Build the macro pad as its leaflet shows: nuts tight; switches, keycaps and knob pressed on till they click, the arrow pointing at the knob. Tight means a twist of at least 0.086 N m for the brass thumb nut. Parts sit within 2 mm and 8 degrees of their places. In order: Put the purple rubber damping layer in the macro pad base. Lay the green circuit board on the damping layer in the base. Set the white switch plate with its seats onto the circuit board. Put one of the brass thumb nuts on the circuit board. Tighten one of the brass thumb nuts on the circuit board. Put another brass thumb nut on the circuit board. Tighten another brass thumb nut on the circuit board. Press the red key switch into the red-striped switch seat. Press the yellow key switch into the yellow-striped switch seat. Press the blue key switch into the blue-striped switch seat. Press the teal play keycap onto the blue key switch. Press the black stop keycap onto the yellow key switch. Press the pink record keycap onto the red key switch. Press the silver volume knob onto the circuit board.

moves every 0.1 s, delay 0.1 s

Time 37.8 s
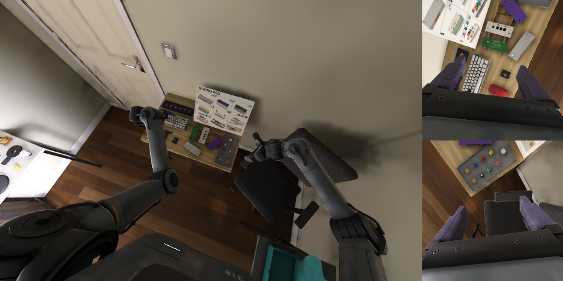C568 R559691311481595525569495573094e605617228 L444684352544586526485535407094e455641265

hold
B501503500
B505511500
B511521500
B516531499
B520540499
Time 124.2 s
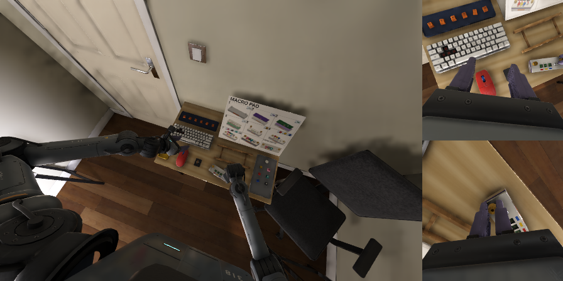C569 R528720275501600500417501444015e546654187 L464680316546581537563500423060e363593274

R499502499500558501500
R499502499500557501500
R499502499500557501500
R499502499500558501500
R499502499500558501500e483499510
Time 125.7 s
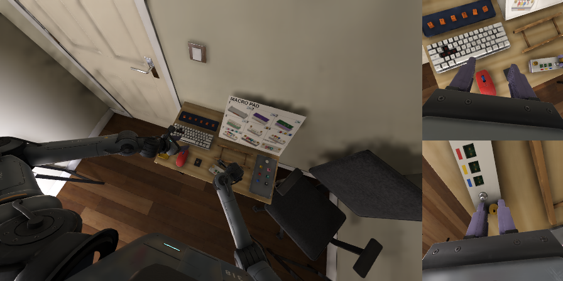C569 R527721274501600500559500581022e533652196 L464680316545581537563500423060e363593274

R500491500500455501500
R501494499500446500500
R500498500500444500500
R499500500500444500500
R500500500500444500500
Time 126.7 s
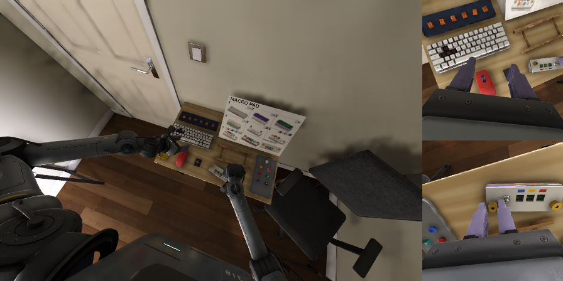C569 R527718275500600500405500531022e546654187 L464680316546581537563500423060e363593274

R501500500500444500500
R500500500500444500500
R499500500500444500500
R500500501500444500500
R501500501500444500500
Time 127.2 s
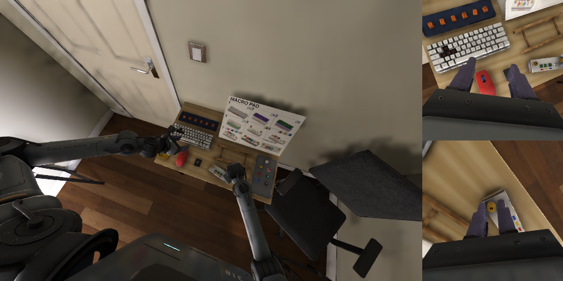C569 R527718274500600500428500430022e547654186 L464680316545581537563500423060e363593274

R500500500500444500500
R499500499500444500500
R500500500499444500500
R500500501499444500500
R500500501500444500500
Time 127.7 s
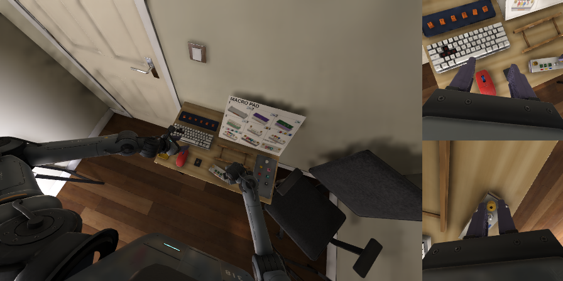C569 R527718274500600500529500404022e548654190 L464680316546581537563500423060e363593274

R500500500500444500500
R500500499500445500500
R500500500500444500500
R500500500499444500500e502499510
R500500500499444500500e497500501
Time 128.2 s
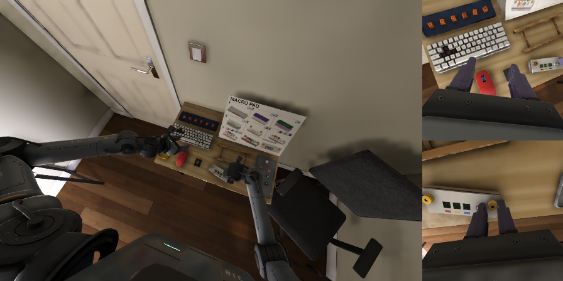C569 R527718274500600501598500481022e551653198 L464680316545581537563500423060e363593274

R499501499499445500500e498500500
R500500500500444500500e502499504
R500499501500444500500
R500500501500445500500e516495518
R500504501500449500500
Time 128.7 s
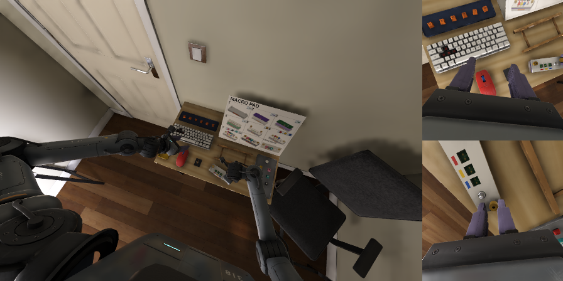C569 R527718275500600500563500578022e553652201 L464680316546581537563500423060e363593274

R500509500500452500500
R502508499499466500500e529490519
R501504499499485500500e515494511
hold
hold
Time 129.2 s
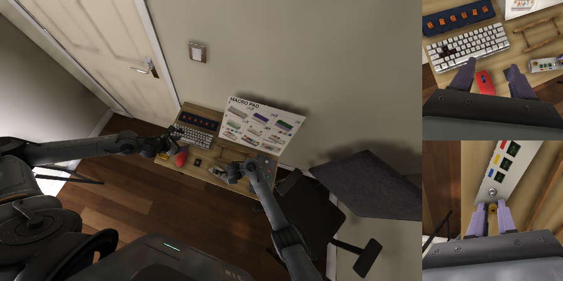C569 R528721275501600500496500600022e566648211 L464680316546581537563500423060e363593274

hold
hold
R500499501
R501498501500500501478e504497505
R501498501
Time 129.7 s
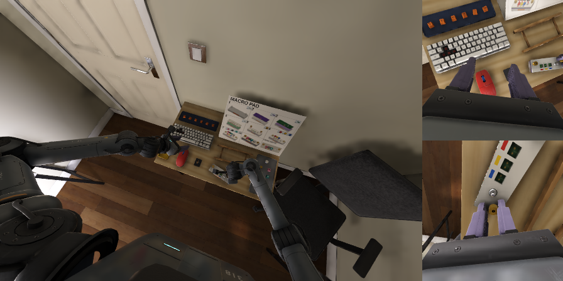C569 R527720275500600500496500600022e567647211 L464680316545581537563500423060e363593274

hold
hold
hold
hold
R500500500500504500500
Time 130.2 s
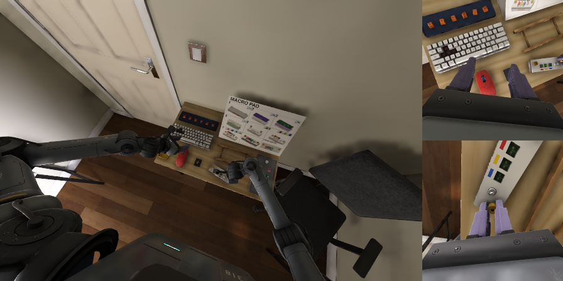C569 R528720275500600500496500600015e568647212 L464680316546581537563500423060e363593274

R500500500500524500500e494502497
R500500500500545500500
R499500500500554500500e476510482
R499500501500556500500e465513471
R499500500500557500500
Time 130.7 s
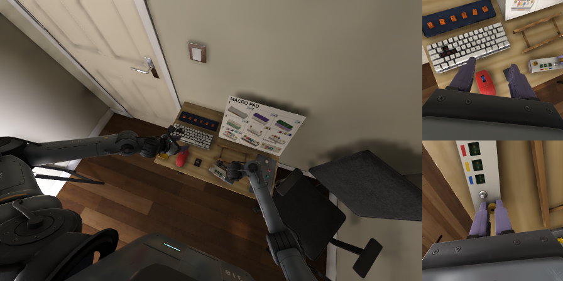C569 R528720275500600500551500586015e562650207 L464680316546581537563500423060e363593274

R499500500500557500500
R500500500500556500500
R500500500500556500500
R500500500500556500500
R500500500500557500500
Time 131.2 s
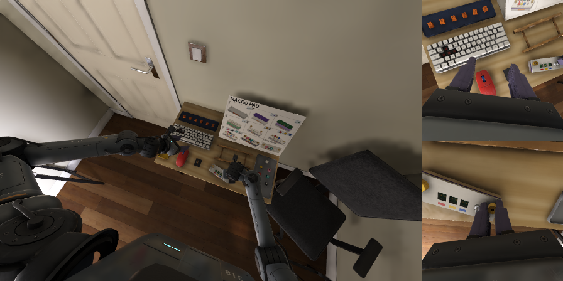C569 R528720275500600500599500484015e551653195 L464680316545581537563500423060e363593274

R500500500500557500500
R500500500500556500500
R500500500500556500500
R500500500500556500500
R500500500500556500500
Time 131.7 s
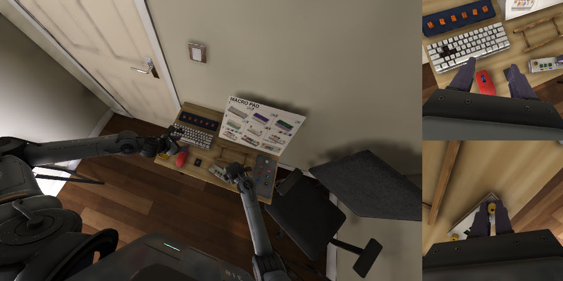C569 R528720275500600500531500405015e548654189 L464680316545581537563500423060e363593274

R500500500500557500500
R500500500500556500500
R500500500500556500500
R500500499500556500500
R500500499500556500500
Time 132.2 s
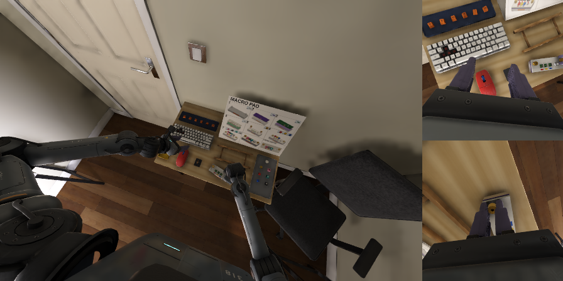C569 R528720275500600500430500428015e546654187 L464680316545581537563500423060e363593274

R500500499500556500500
R500500499500556500500
R500501500500556500500
R500501500500556500500e488499510
R500501500500556500500
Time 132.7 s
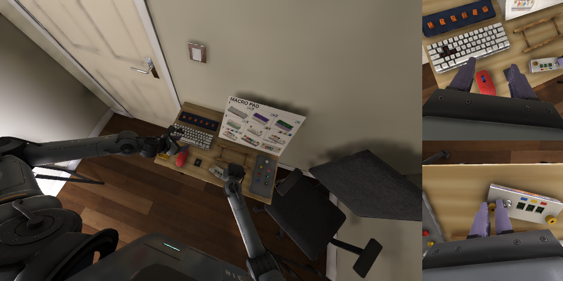C569 R528720275500600500404500528015e543654189 L464680316546581537563500423060e363593274

R499501500500556500500
R499501500500556500500
R499501500500556501500
R499501500500556501500e483497508
R499501501500556500500e491499504
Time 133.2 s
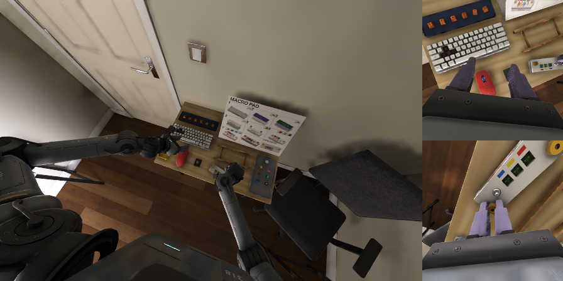C569 R528720275500600500481500598015e535652195 L464680316545581537563500423060e363593274

R499501501500556500500e496499501
R499501501500552500510e499500500
R499501501500532500507
hold
hold
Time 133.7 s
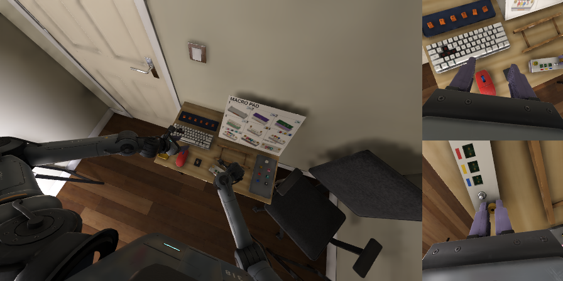C569 R528720275500600500560500580015e533652196 L464680316546581537563500423060e363593274

hold
hold
R501499500500496500500
R500494501500476500500
R500490501501454500500
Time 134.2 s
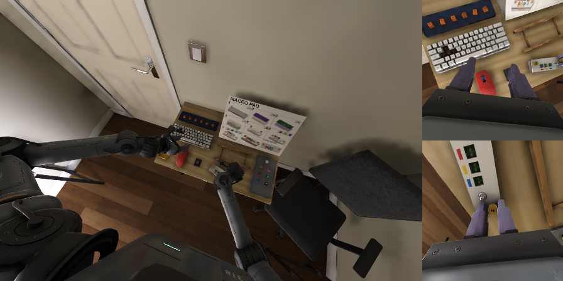C569 R527720275500600500553500585022e533652196 L464680316545581537563500423060e363593274

R502493500500445500500
R500498499500443500500
R499500500500444500500
R500500500500444500500
R501500500500444501500
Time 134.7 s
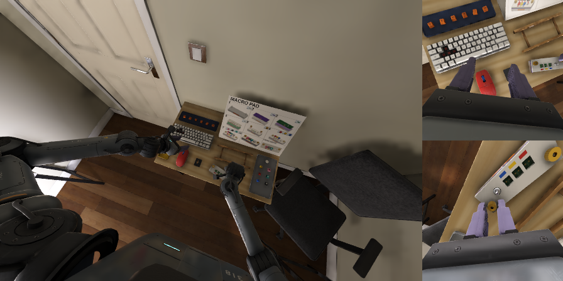C569 R528718275501600500452500588022e544653191 L464680316546581537563500423060e363593274

R500500499500444501500
R499500500500444500500
R500500501500444500500
R500500500500444500500
R500500499500444500500
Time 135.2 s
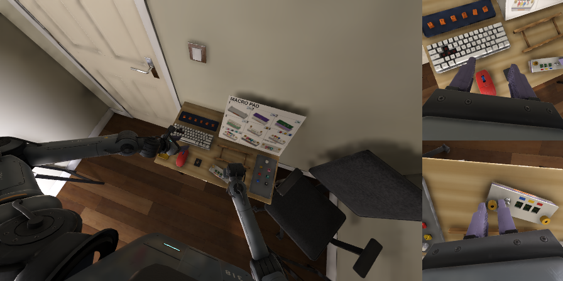C569 R528718275500600500400500499022e546654187 L464680316546581537563500423060e363593274

R500500500500444500500
R500500500500445501500
R500500500500444501500
R500500500500444500500
R500500501500444500500
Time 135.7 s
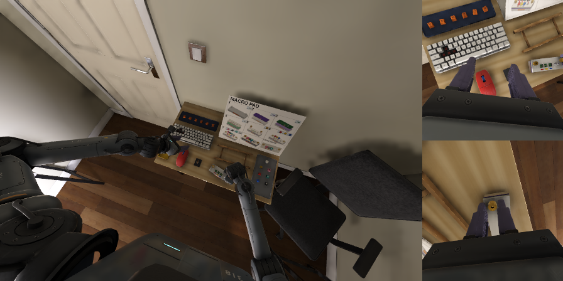C569 R528718275500600500455500411022e546654187 L464680316545581537563500423060e363593274

R500500500500444500500
R500500500500444500500
R500500500500444500500
R499500501500444500500
R499500500500444500500
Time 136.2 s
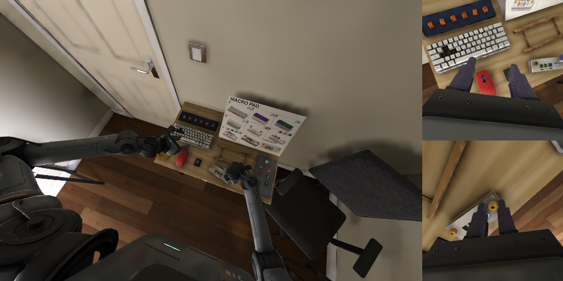C569 R528718275500600500558500418022e548654191 L464680316546581537563500423060e363593274

R500500500500445500500
R501500500499445500500
R501500500499444500500e501499510
R499500501500444500500e499500501
R499501499500444500500e500500500
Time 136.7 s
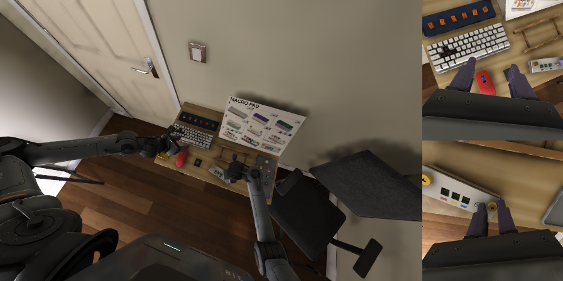C569 R528718275500600500599500513022e550653199 L464680316546581537563500423060e363593274

R500500499500444500500e502499504
R500500501500444500500e507497511
R500500501500445500500
R500503500500452500500
R501507500499460500500
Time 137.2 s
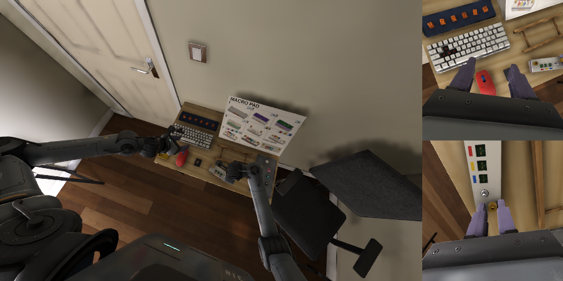C569 R527718275500600501537499593022e554652203 L464680316545581537563500423060e363593274

R501508500499466500500e530489519
R500505500500480500500e522491513
R501502499500493500500e510496506
hold
hold
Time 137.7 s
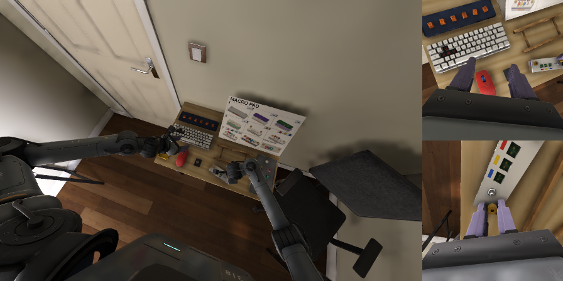C569 R528721275501600500496500600022e567647211 L464680316546581537563500423060e363593274

hold
R500500500500500501478
R500500500
hold
hold
hold
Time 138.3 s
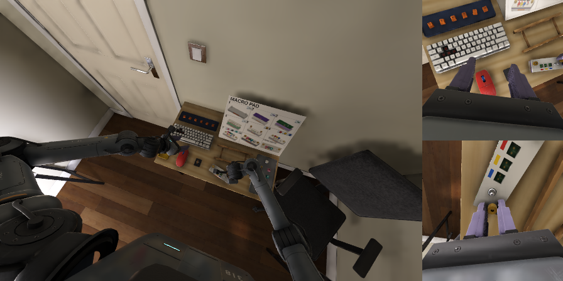C569 R528720275499600500496500600018e567647211 L464680316546581537563500423060e363593274

hold
R499500501500513500500
R499500501500536500500
R499500501500552500500
R499500501500556500500
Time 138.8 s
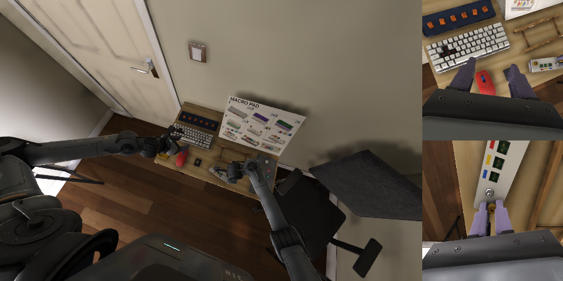C569 R528720275500600500521500598015e564648209 L464680316546581537563500423060e363593274

R499500501500557500500e476509478
R499500501500557500500
R499500500500557500500
R499500500500557500500
R499500500500558500500
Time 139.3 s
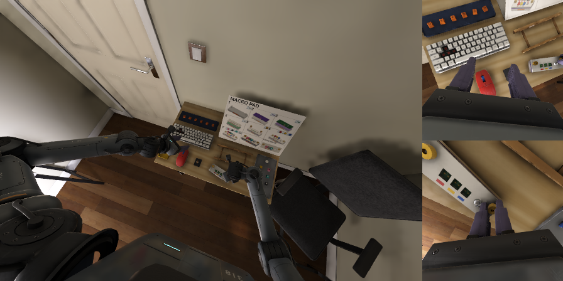C569 R528720275500600500596500528015e553652198 L464680316546581537563500423060e363593274

R499500500500557500500
R499500500500557500500
R499500500500557500500
R499500500500557500500
R499500500500557500500
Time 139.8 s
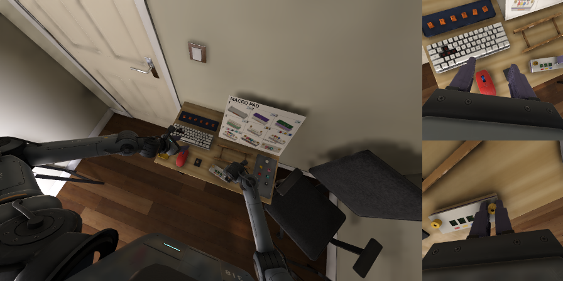C569 R528721275500600500569500427015e549654191 L464680316546581537563500423060e363593274

R499500499500558500500
R499500499500557500500
R499500499500557500500
R499500499500557500500
R499500499500557500500
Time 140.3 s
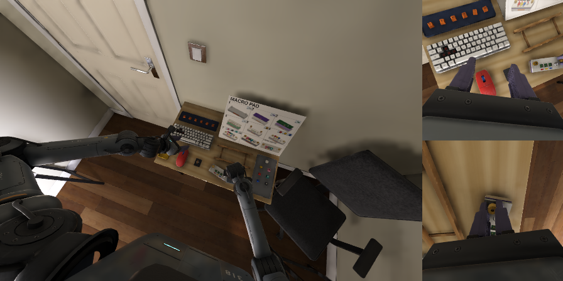C569 R528721275500600500468500405015e547654188 L464680316546581537563500423060e363593274

R499500499500557500500
R499500499501557500500
R499500499501557500500
R499501499500557501500
R499501500500557501500
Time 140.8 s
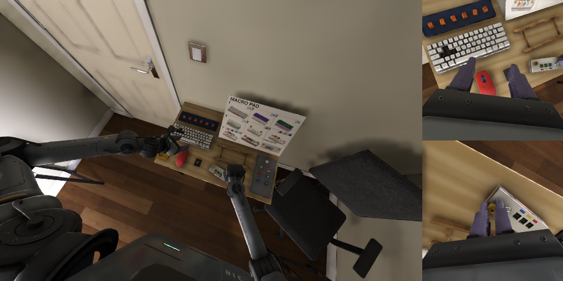C569 R528721275501600500401501485015e545654188 L464680316546581537563500423060e363593274

R499500499500557500500e487499509
R499500499500557500500
R499501500500557500500
R499501500500557501500
R499501500500557501500
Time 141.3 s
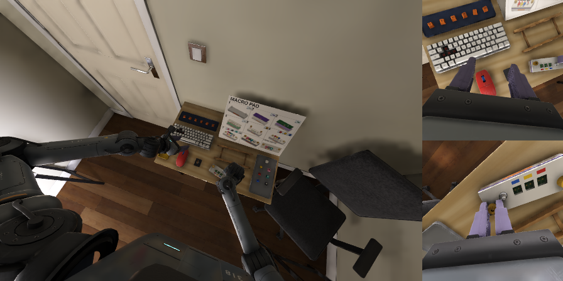C569 R528721275500600500440500580015e538653193 L464680316546581537563500423060e363593274

R499501500500557500500e485497506
R498501500500557500500e493499502
R498501500500557500500e497500500
R498501500500544500510e499500499
R499501500500521500507
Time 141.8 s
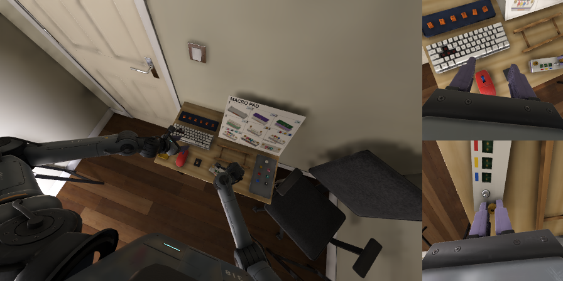C569 R528721275500600500544500590015e533652196 L464680316546581537563500423060e363593274

hold
hold
hold
R499500500
R500497500500487500500
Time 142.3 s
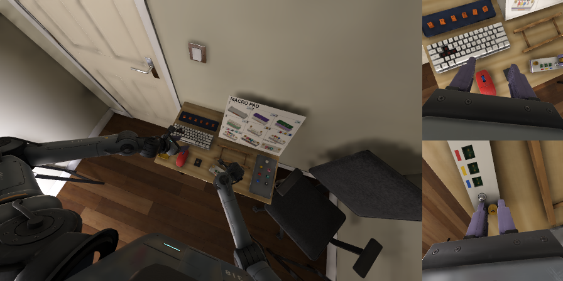C569 R528721275500600500559500581022e532652196 L464680316545581537563500423060e363593274

R500492501501464500500
R501491501501449500500
R501495500500444500500
R500499500499443500500
R499500499500444500500
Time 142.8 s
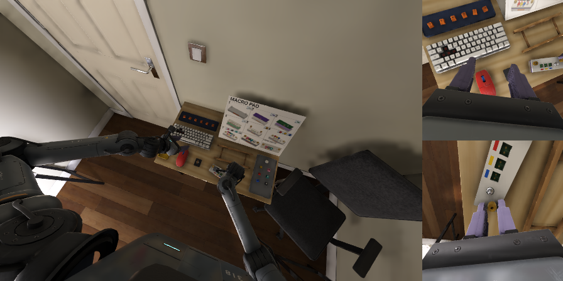C569 R528718275500600500494500600022e542653193 L464680316546581537563500423060e363593274

R500500500500444501500
R500500500500444501500
R500500500500444500500
R500500500500445500500
R500500500500445500500
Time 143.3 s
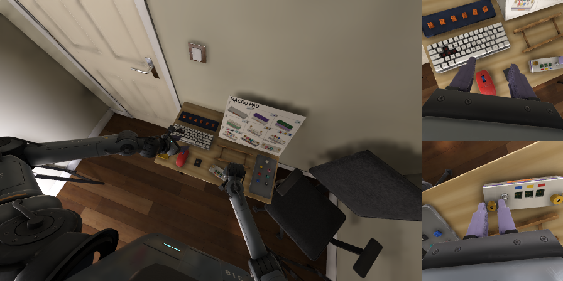C569 R528718275500600500414500551022e546654188 L464680316546581537563500423060e363593274

R500500500500444500500
R500501500500444501500
R500500500500444501500
R500500500500444500500
R500500500500444500500
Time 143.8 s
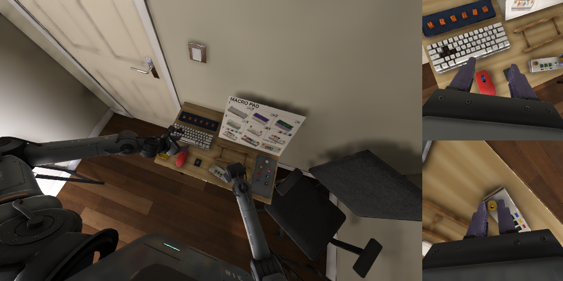C569 R528718275500600500421500438022e546654187 L464680316546581537563500423060e363593274

R500500500500444500500
R500500500500444500500
R500500500500444500500
R500500501500444500500
R500500500500445500500
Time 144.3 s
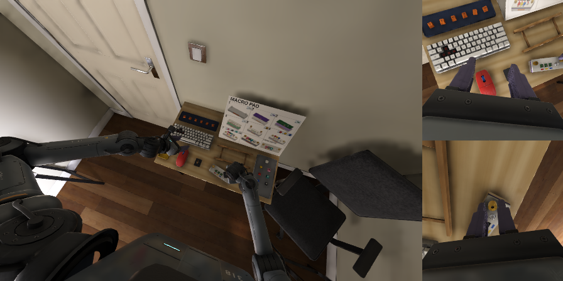C569 R528718275500600500518500402022e548654190 L464680316546581537563500423060e363593274

R500500500500445500500
R500500500499444500500
R500500500499444500500e503499515
R499500500500444500500e503499510
R500500500500444500500e501500505
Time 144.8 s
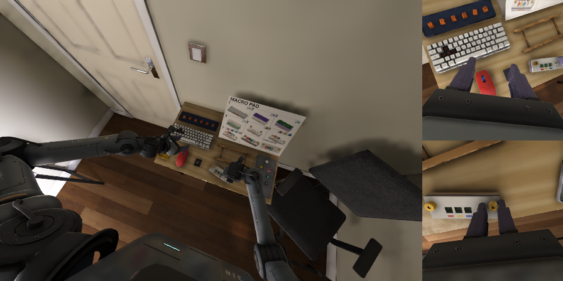C569 R528718275500600500595500470022e550653198 L464680316546581537563500423060e363593274

R500500500499444500500e499499502
R499500500500444500500e500499503
R500500500500444500500e505499507
R501500500500444500500
R500502501500448500500
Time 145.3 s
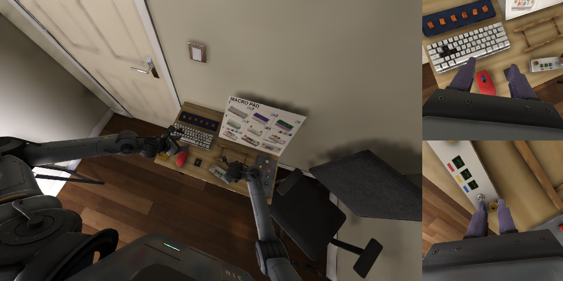C569 R528718275500600500571500570022e552652200 L464680316545581537563500423060e363593274

R501506501500455500500
R501508500499460500500
R500506499499473500500e522491515
R500503499500489501500e513494508
hold
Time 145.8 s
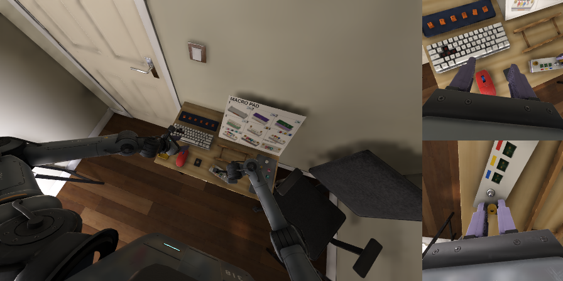C569 R528720275500600500498500600022e566648211 L464680316546581537563500423060e363593274

R500500500500500500500
hold
hold
hold
R501499499500500500478e504497504
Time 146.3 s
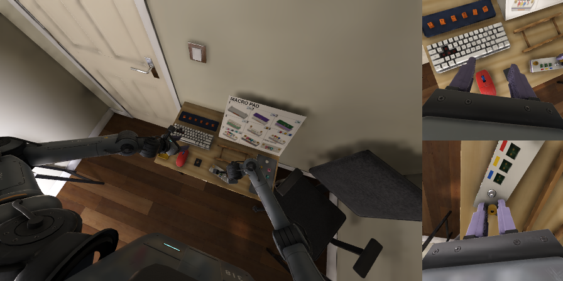C569 R528721275500600500496500600022e567647211 L464680316545581537563500423060e363593274

hold
hold
R500500500
hold
hold
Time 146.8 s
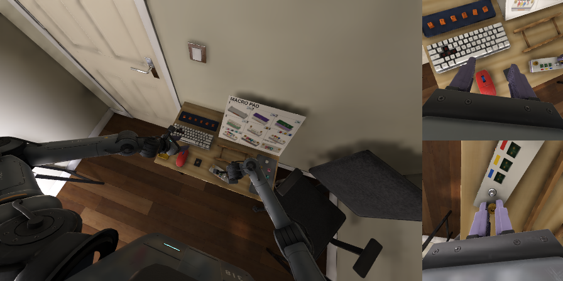C569 R528721275500600500496500600015e569646212 L464680316546581537563500423060e363593274

R500500500500504500500
R500500500500524501500
R500500500500545501500
R500500500500554500500
R499500501500556500500e469512475
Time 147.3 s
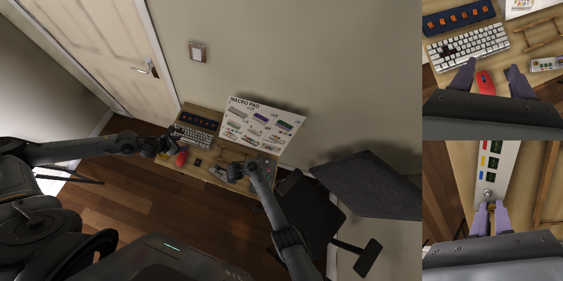C569 R528721275500600500531500595015e565648209 L464680316545581537563500423060e363593274

R499500501500557500500e466512470
R499500499500557500500
R499500499500556500500
R499500500500556500500
R499500500500556500500
